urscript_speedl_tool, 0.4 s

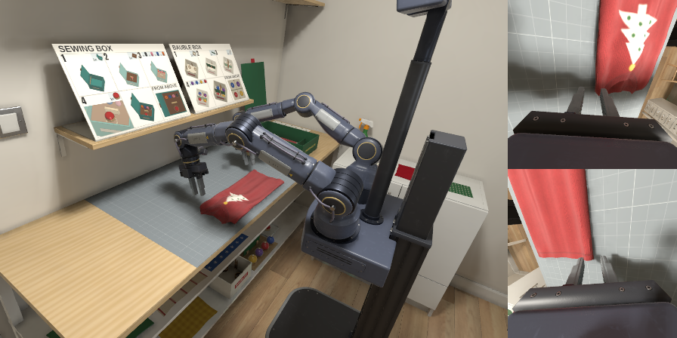R 38 625 1324, 27 95 -16, -80 32 51, 30. L -163 625 1005, 26 95 -17, 80 -31 -51, 30. Base. Camera 684, 4 45 89, 100 -9 0

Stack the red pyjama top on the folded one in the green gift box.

speedl(in_tool([0.000, -0.029, -0.044, -0.32, 0.01, 0.00]), a=5) # right
rq_move(170) # right
speedl(in_tool([-0.001, 0.029, -0.042, 0.33, 0.00, 0.00]), a=5) # left
rq_move(171) # left
set_base([0.000, 0.000, 0.000])
